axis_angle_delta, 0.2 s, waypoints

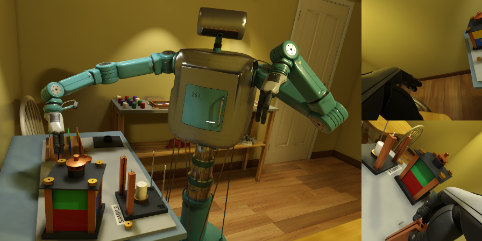R 577 -404 940, 0 -1 -100, 64 77 -1, 17, tips 15 29 125, 24 61 126, 6 61 126. L 379 285 1188, 0 0 -100, -100 0 0, 96, tips 15 12 123, 21 -106 124, 4 -106 125. Base. Camera 1226 361 1384, -88 -37 -29, -42 90 11

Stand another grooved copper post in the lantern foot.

right position: 0.0 0.0 0.5; gripper: 0.0; thumb: 0.2 2.1 -0.7; index: -0.2 -0.7 -0.3; middle: -0.1 -0.8 -0.4
left position: 0.0 0.0 0.0
base: 0.0 0.0 0.0
